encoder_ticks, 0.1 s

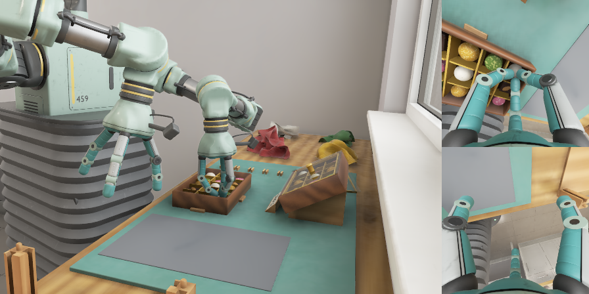R joints 112 34 -114 107 -111 107 -37, 459 -215 151, -8 -23 -97, -32 -92 24, 142, tips 0 -82 147, 71 41 147, -71 41 147. L joints 66 24 -67 110 116 -136 -67, 472 84 56, 12 -1 -99, 96 -24 12, 6, tips 0 11 146, 10 -5 146, -9 -6 146. Torso joints 320. Base. Camera 1036 -675 384, -58 78 -22, 80 60 4
3320,2435,749,3264,789,3262,1622,142,0,-82,147,71,41,147,-71,41,147,2795,2324,1286,3303,3372,502,1291,6,0,11,146,10,-5,146,-9,-6,146,320,0,0,2048

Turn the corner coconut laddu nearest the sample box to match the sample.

3320,2435,749,3264,789,3262,1622,142,0,-82,147,71,41,147,-71,41,147,2813,2323,1260,3301,3370,519,1371,6,0,11,147,9,-6,146,-9,-6,147,320,0,0,2048
